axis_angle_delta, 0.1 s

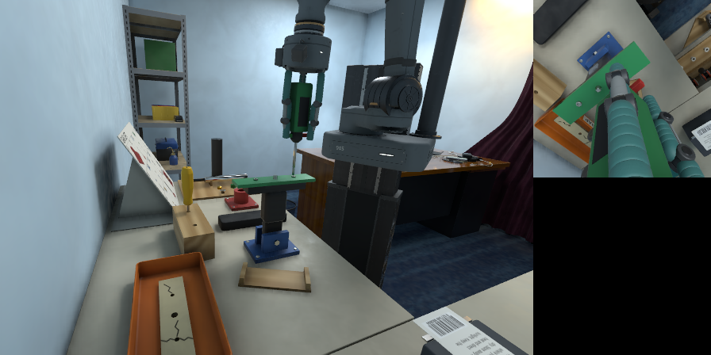R 364 -57 1103, -2 -4 -100, -89 46 0, 48. Base. Camera 908 242 1169, -78 -55 -28, -59 81 5

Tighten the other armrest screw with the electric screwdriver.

position: 0.3 0.3 -0.7; rotation: 0.87 -0.48 0.03 1.4; gripper: 3.9
base: 0.0 0.0 0.0
